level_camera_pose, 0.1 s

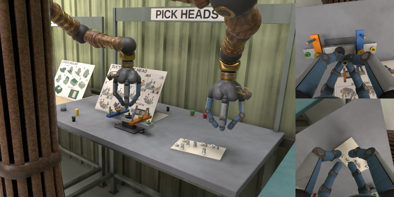R 307 369 997, 0 100 0, -94 0 35, 32, tips 0 -26 179, 27 0 179, 0 26 179, -26 0 179. L -94 377 1287, -1 100 0, -100 -1 -2, 12, tips 0 16 178, 16 0 179, 0 -15 179, -15 0 179. Base. Camera 507, 1 26 96, 100 -3 0
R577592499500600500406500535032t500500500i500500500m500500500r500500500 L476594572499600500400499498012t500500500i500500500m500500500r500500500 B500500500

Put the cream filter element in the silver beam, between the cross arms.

Rr500500501 L480596569500600500400500498000t500496498i490500495m500509495r510500495
